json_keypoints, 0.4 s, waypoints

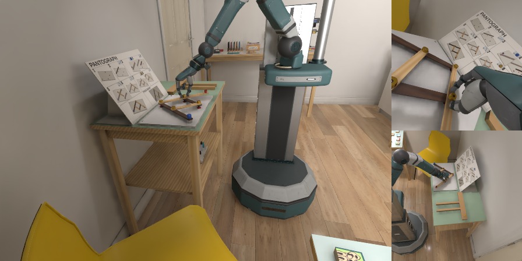R 295 -503 854, 2 -6 -100, 40 -91 6, 9, tips 9 29 124, 23 63 126, 6 44 70. Base. Camera 1284 -164 1174, -85 -25 -46, -25 97 -7
{"arm": {"points": [292.3, -496.5, 974.0, 289.4, -490.1, 853.3, 300.9, -516.5, 855.1], "thumb": [8.8, 29.5, 124.3], "index": [22.7, 62.7, 125.9], "middle": [6.4, 43.9, 70.0]}, "base": [0.0, 0.0, 0.000]}

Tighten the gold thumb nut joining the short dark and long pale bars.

{"arm": {"points": [292.3, -496.5, 973.8, 291.1, -494.2, 853.4, 299.1, -512.5, 854.6], "thumb": [9.3, 43.3, 123.4], "index": [23.4, 48.3, 123.8], "middle": [6.4, 43.8, 69.6]}}
